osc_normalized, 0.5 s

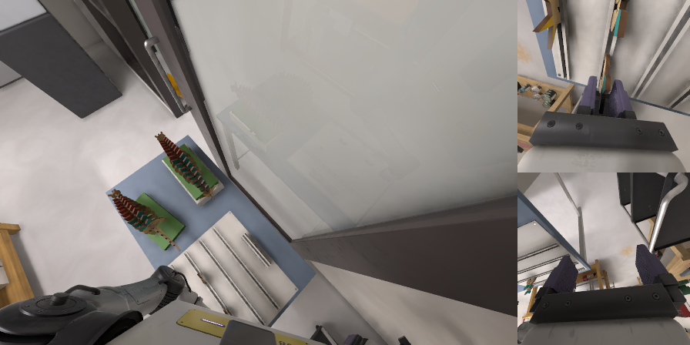R -23 -370 244, -30 7 -95, -62 -77 14, 94. L -118 -3 74, -16 11 -98, 82 -54 -20, 24. Camera 215 13 980, 36 9 -93, 24 -97 0

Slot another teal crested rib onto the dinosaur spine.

[0.000, 0.000, 0.000, 0.000, 0.000, 0.000, -1.00, 0.000, 0.000, 0.000, 0.000, 0.000, 0.000, 1.00]
